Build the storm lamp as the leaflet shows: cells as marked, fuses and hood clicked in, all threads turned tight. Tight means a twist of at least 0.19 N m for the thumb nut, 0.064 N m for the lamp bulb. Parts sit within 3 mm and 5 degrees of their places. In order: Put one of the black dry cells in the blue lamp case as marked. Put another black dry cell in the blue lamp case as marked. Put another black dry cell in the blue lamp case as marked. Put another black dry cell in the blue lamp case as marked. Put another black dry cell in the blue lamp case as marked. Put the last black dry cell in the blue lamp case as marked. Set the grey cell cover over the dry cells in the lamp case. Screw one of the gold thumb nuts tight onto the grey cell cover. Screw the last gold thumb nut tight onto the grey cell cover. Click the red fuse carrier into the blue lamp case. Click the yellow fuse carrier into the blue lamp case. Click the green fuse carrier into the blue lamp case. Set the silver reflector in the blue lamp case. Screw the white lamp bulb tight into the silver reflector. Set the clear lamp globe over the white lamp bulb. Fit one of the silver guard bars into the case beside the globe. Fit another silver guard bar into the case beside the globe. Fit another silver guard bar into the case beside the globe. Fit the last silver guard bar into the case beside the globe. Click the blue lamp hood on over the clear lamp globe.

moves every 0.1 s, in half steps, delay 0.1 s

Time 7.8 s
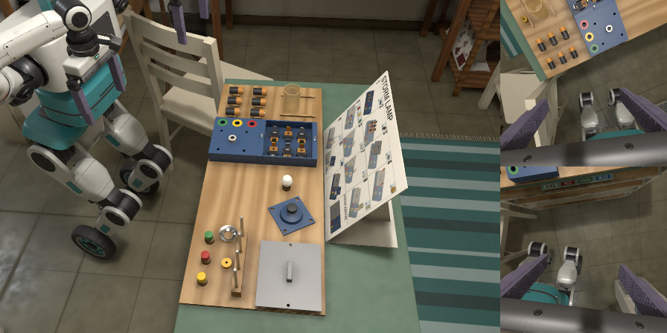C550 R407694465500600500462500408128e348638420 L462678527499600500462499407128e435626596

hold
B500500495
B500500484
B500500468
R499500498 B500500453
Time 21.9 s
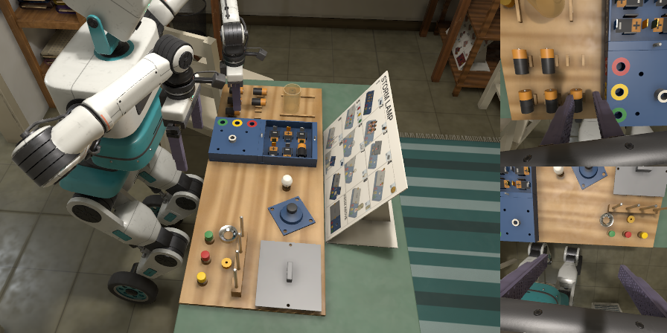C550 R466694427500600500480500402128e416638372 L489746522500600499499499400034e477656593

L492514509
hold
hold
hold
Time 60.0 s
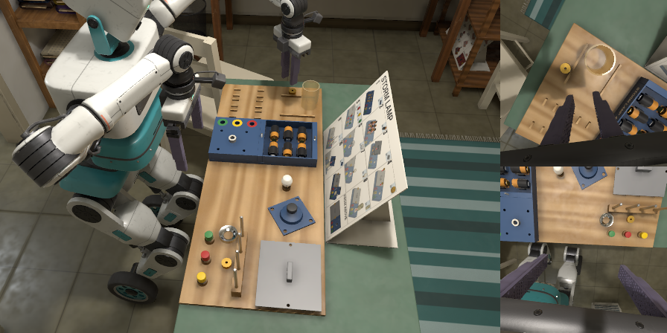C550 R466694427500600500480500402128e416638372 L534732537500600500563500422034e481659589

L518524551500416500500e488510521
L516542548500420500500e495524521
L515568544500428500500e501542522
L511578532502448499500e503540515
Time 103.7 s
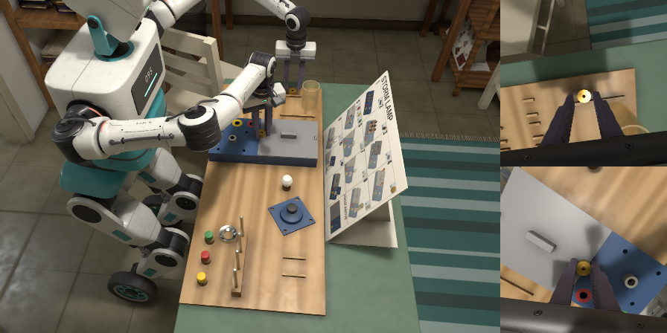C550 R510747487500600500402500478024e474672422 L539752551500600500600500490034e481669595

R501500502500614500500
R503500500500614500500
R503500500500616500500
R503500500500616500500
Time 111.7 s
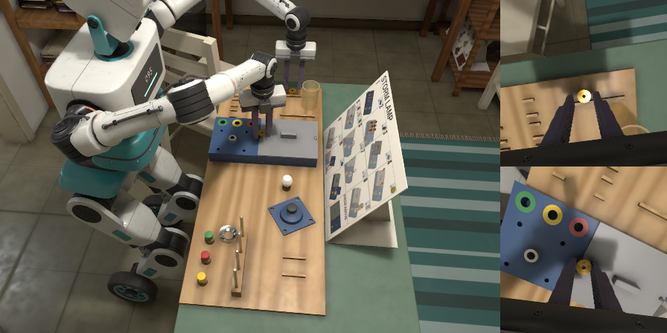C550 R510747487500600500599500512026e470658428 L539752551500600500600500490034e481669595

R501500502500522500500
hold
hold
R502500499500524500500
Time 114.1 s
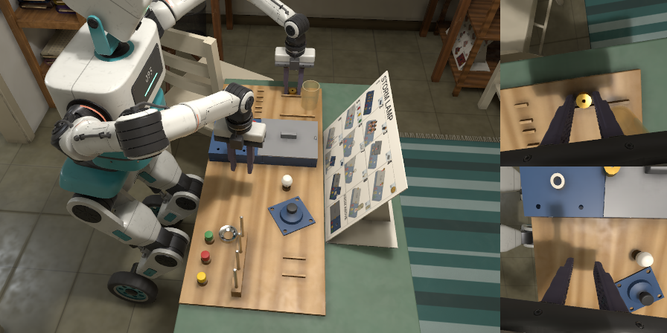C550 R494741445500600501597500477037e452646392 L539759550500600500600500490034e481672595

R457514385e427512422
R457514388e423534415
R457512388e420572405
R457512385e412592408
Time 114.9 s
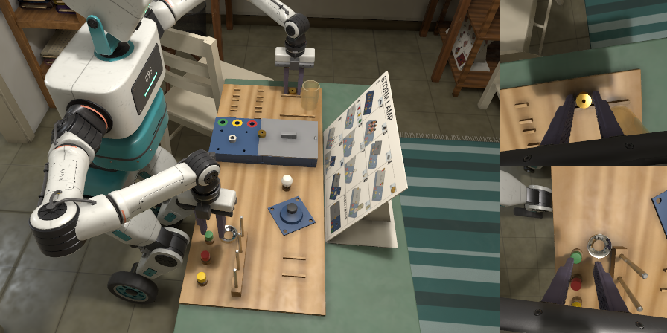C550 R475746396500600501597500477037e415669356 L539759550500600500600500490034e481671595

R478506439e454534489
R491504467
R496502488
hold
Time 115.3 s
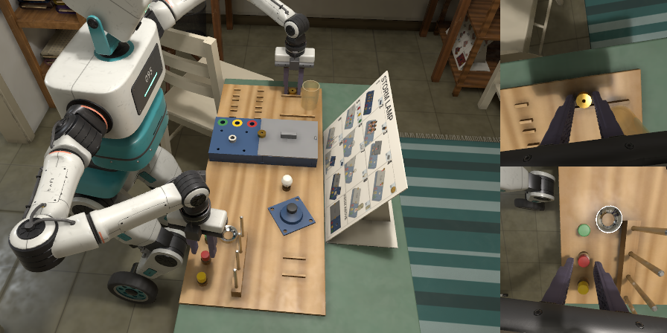C550 R471747385500600501597500477037e404677353 L539759550500600500600500490034e481671595

hold
L500500500500500500484
hold
hold
hold
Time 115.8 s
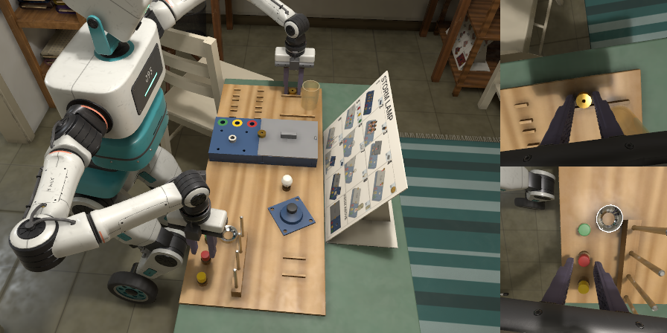C550 R471747385500600500597500477037e404677353 L539759550500600500600500490034e481671595

hold
hold
L500496500500500500493
L500472500
L500444497500500500504e493476500
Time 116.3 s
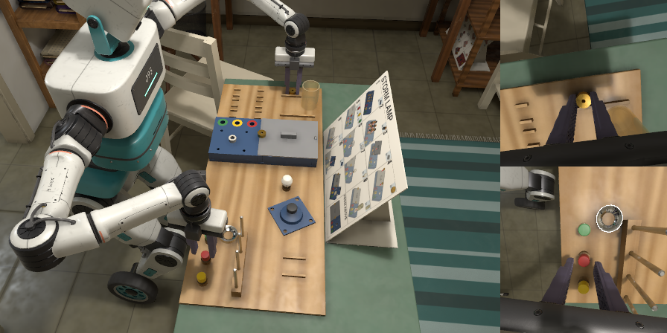C550 R471747385500600500597500477037e404677353 L539758551500600500600500490024e481671595

L500416490500498500500e494460492
L505400479501496502500
L510402456501492502500
L511418430500488500500
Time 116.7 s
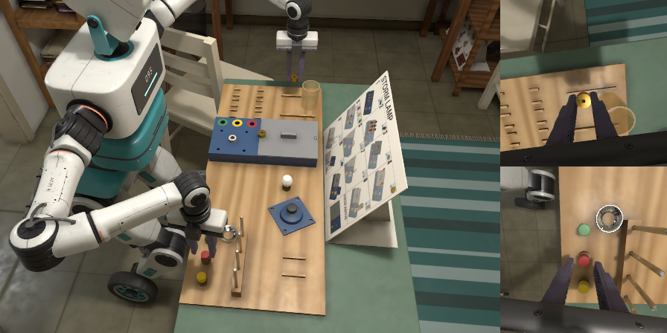C550 R471747386500600500597500477037e404677353 L540739547500600500600500493024e480664594

L516450407500484500500
L520480393500482500500e540480416
L521508387500482500500e540490409
L521524387499482498500e537504408
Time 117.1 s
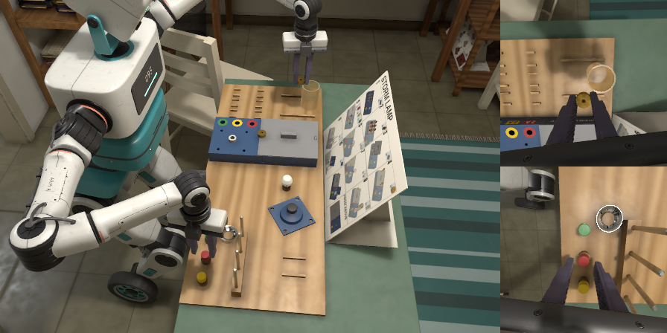C550 R471747385500600500597500477037e404677353 L543730526500600500600500505024e487658579

L521532387499480498500e533514406
L522532389499480498500e528520403
L520532393499482498500e520526403
L518530403499484498500e514530408
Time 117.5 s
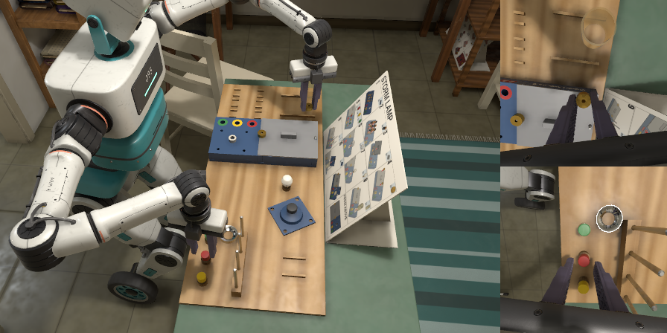C550 R471747385500600500597500477037e404677353 L548737502499600500598501519024e494661557

L515524422499488498500e507528425
L512516446498492497500e504518445
R500500500 L507508472e501508474
L503502490499498498500
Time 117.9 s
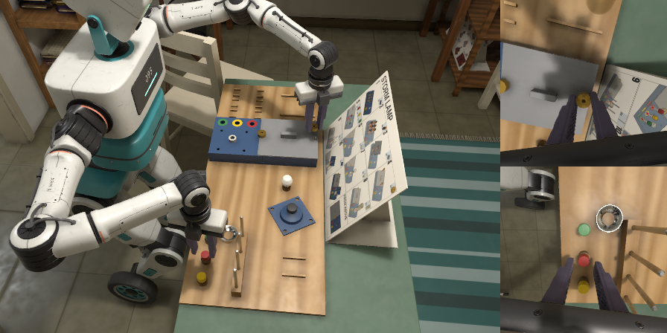C550 R471747385500600500597500477037e404677353 L550741487500600500596500527024e496667540

hold
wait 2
L502502499
L504502495502500499500
L503504490
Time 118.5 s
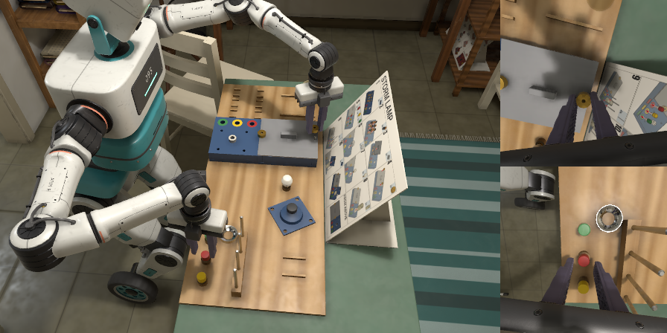C550 R471747385500600500597500477037e404677353 L551742486500600499596500528024e496667539

L502504489
L503504490
L504504492
L504508495
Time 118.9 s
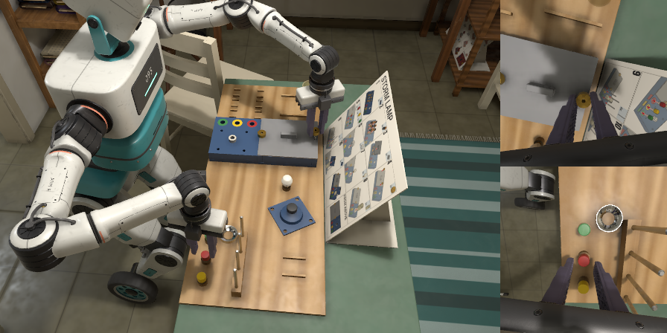C550 R471747385500600500597500477037e404677353 L551742484501600500596499528024e496668536

L502510499
L500510500
L500510500
L500512500
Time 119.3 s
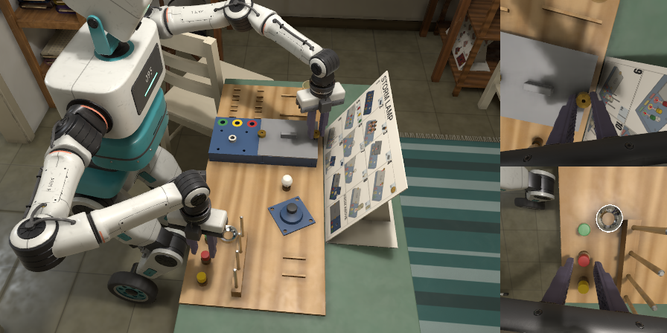C550 R471747385500600500597500477037e404677353 L552744483501600500596499528024e496670535

L500512500
hold
L501502502
hold
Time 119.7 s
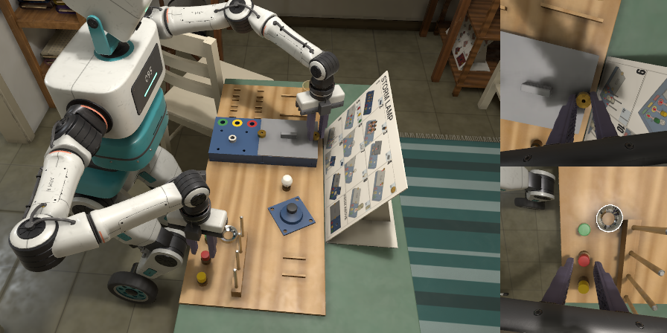C550 R471747385500600500597500477037e404677353 L551746483501600500596499528024e497671535

hold
L501502502501548502500
L501502502501594502500
L501502502500612500500e502504506
L501502502500614500500
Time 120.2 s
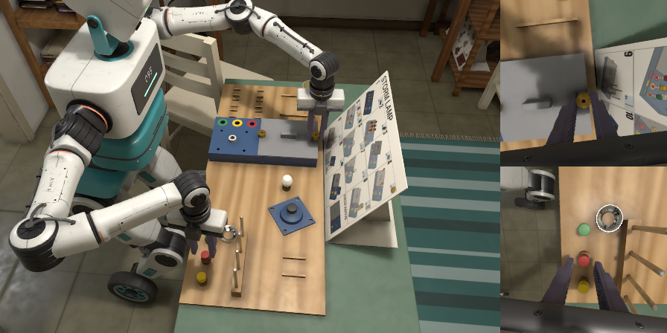C550 R471747385500600500597500477037e404677353 L551746483500600500599500484024e497672535

L501502502500614500500
L501502502500614500500e503506500
L503502500502614499500
L503502500502614499500
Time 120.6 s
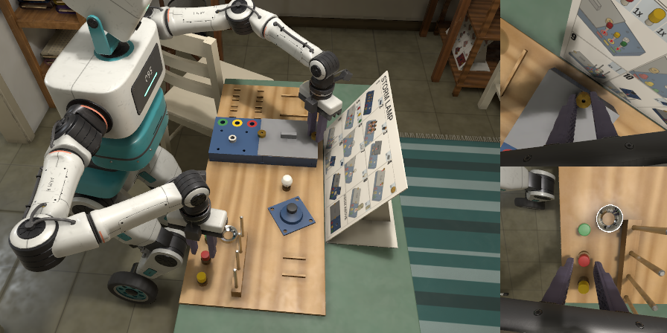C550 R471747385500600500597500477037e404677353 L551746483500600499561499421024e497673536

L503502500500614500500
L503502500500614500500e500502497
L503502500502614499500
L502502499502612499500
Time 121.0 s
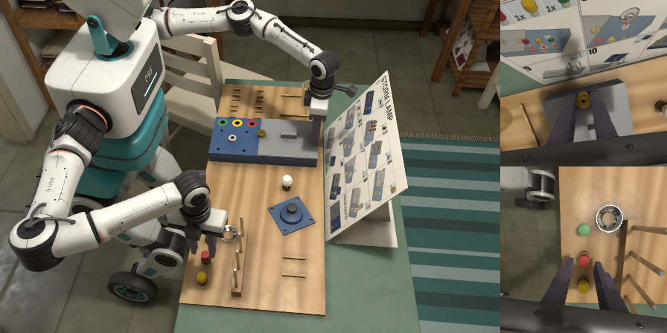C550 R471747385500600500597500477037e404677353 L551746484500600499470499405024e498674536

L502502499500612500500
L502502499500614500500e500506497
L502502499502614499500
L502502499502614499500
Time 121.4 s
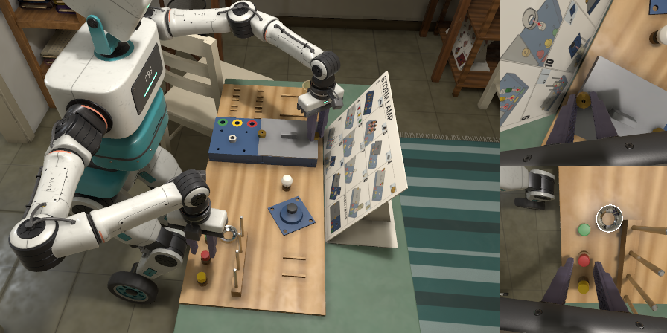C550 R471747385500600500597500477037e404677353 L551746484499600499413499450024e498676536

L502502499500614500500e500506497
L502502499500614500500
L502500499500614500500
L500500500500614500500e502498496
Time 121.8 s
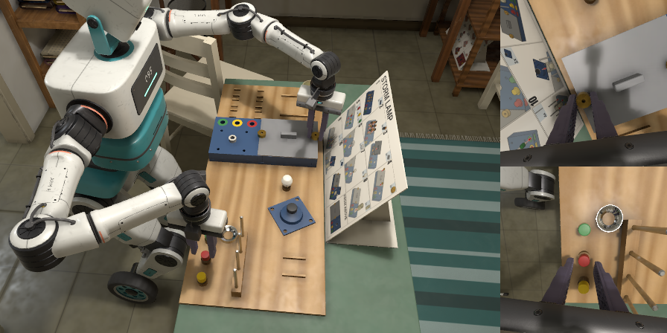C550 R471747385500600500597500477037e404677353 L551746484499600500410499543024e498677536

L500500500500614500500
L500500500502614499500
L500500500500612500500
L500500500501612502500e499502496
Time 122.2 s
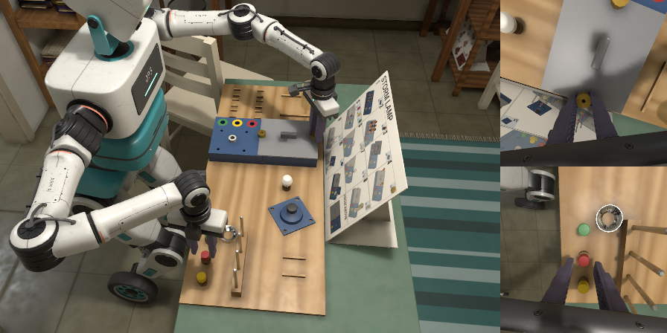C550 R471747385500600500597500477037e404677353 L552746484500600500473500596024e498678536

L500500500503614500500
L500500500503606500500
L500500500503566500500
hold
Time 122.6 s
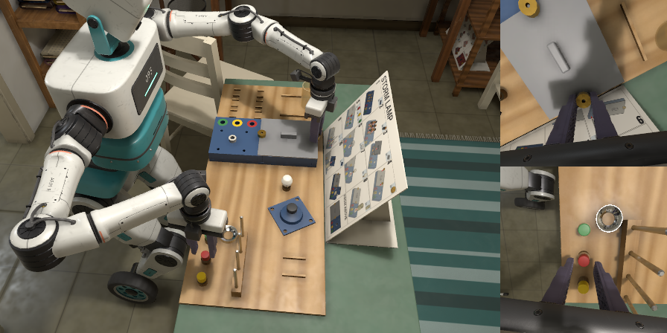C550 R471747385500600500597500477037e404677353 L552746483500600501544500590024e498679536

hold
L500500500502500499500
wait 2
L500500500500498500510
L500500500500486500500
L500500500500446500500e499494498
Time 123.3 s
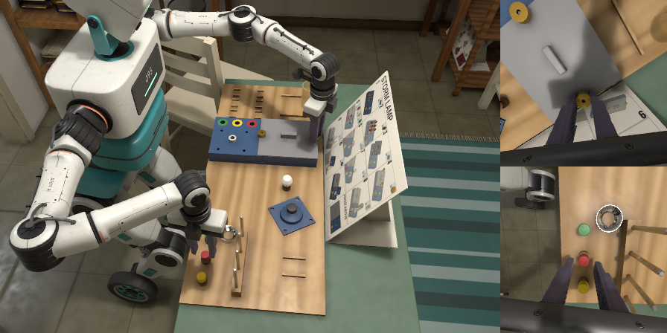C550 R471747385500600500597500477037e404677353 L552746483500600501552500585024e498679536

L500500500500406500500
L501500502502388499500
L498502501500384500500e500494500
L500500500499384498500
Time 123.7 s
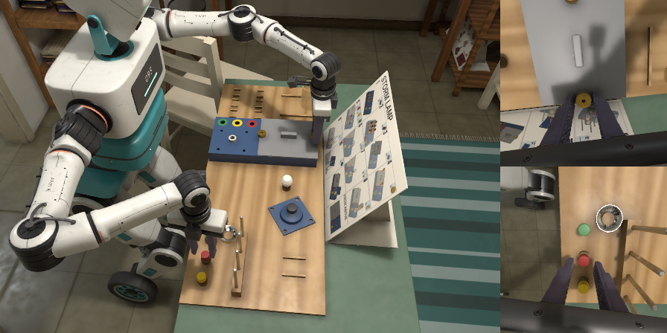C550 R471747385500600500597500477037e404677353 L552746484500600501506500600034e498679535

L500498500499384498500
L500502500500384500500e499498498
L500502500500384500500
L499498498500384500500
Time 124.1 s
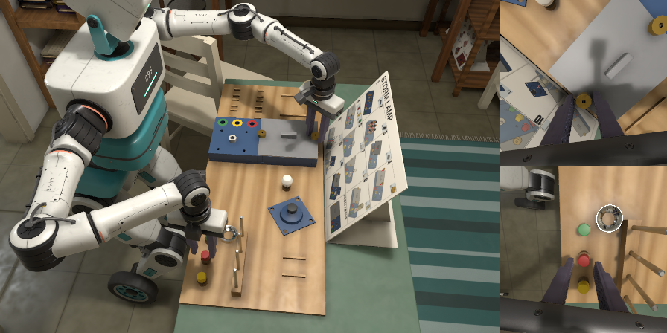C550 R471747385500600500597500477037e404677353 L552747484500600500420500560034e498678536

L500498500500384500500e499494498
L500500500500384500500
L500500500500384500500e497492502
L500500500500384500500
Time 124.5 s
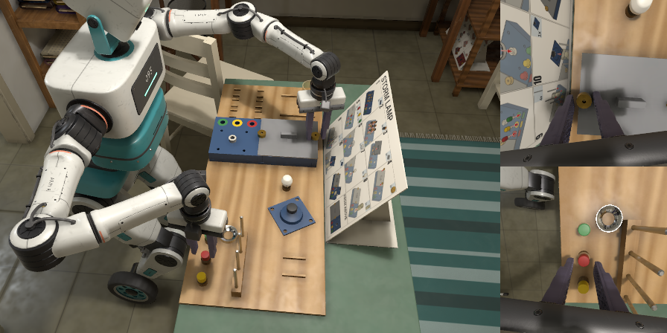C550 R471747385500600500597500477037e404677353 L552747484500600500401500488034e498677536

L501500502500384500500
L499500498498384501500e497490502
L500500500499382498500
L500500500500382500500
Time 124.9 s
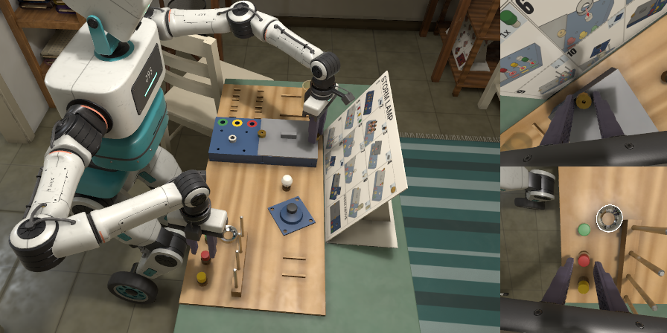C550 R471747385500600500597500477037e404677353 L551747483500600499455499411034e498675536

L500500500500384500500
L500500500500384500500e498492497
L500500500499384498500
L500500500499384498500e497488500
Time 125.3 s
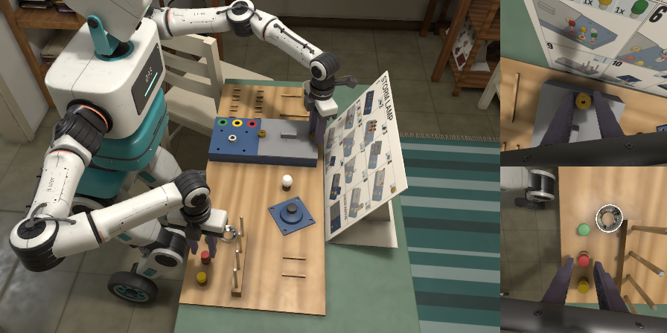C550 R471747385500600500597500477037e404677353 L552747483500600500530500405034e497674536

L500500500500384500500
L500498500500384500500
L500500500499384498500e499490498
L501502502499384498500
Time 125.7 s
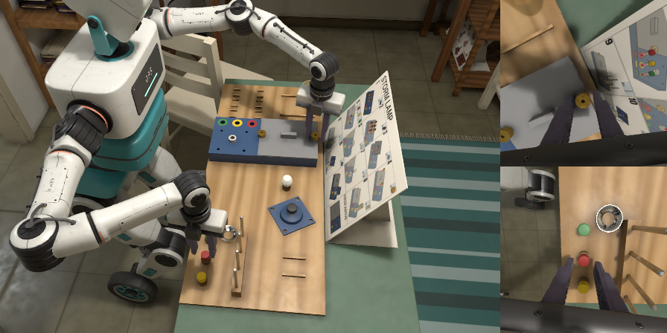C550 R471747385500600500597500477037e404677353 L551746483500600500596500472034e497672535

L500500500499392498500
L500502500500432500500
L500500500
hold
